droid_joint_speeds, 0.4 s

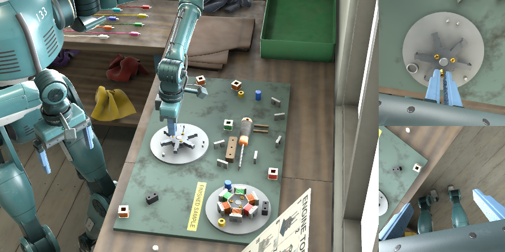R joints 101 31 -93 108 -80 90 -103, 408 -84 256, 0 0 -100, 0 -100 0, 110. L joints 90 67 -116 122 78 -66 96, 347 275 72, -2 -5 -100, 63 -78 3, 8. Torso joints 393. Base. Camera 1441 -524 1301, -58 46 -67, 65 76 -5

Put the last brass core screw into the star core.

[0.00, 0.00, 0.00, 0.00, 0.00, 0.00, 0.00, 0.00, -0.07, -0.03, -0.02, -0.05, -0.06, 0.06, 0.01, 1.00, 0.000, 0.000, 0.000, 0.000]
